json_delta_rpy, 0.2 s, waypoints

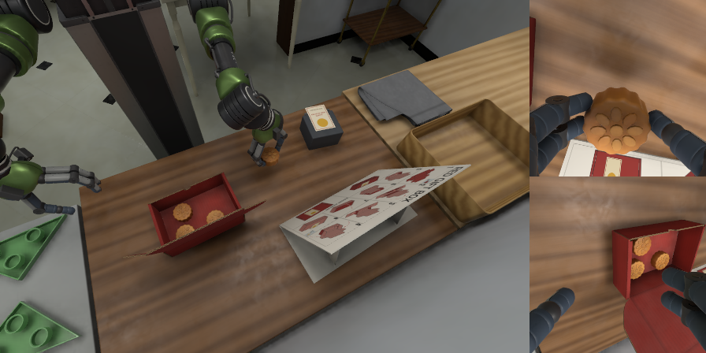R 330 -231 212, 18 47 -86, -10 88 46, 77, tips 0 -48 145, 12 47 146, -12 46 147. L 374 246 136, 10 3 -99, -22 98 1, 48, tips 0 34 145, 12 -30 146, -12 -33 147. Base. Camera 710 39 736, -40 24 -88, 46 89 3

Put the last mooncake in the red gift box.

{"right": {"position": {"x": 0.1, "y": 0.2, "z": 0.0}, "thumb": {"thumb_x": 0.0, "thumb_y": -0.2, "thumb_z": -0.1}, "index": {"index_x": 0.0, "index_y": -0.3, "index_z": 0.0}, "middle": {"middle_x": 0.0, "middle_y": 0.7, "middle_z": 0.0}}, "left": {"position": {"x": 19.4, "y": -75.8, "z": -6.4}, "rotation": {"roll": -0.1, "pitch": -0.7, "yaw": -10.5}, "grip": 0.26, "thumb": {"thumb_x": 0.0, "thumb_y": -10.7, "thumb_z": -2.1}, "index": {"index_x": 0.0, "index_y": 8.9, "index_z": -1.8}, "middle": {"middle_x": 0.0, "middle_y": 9.9, "middle_z": -1.9}}, "base": {"forward": 0.1, "left": 0.0, "turn_left": 0.0}}
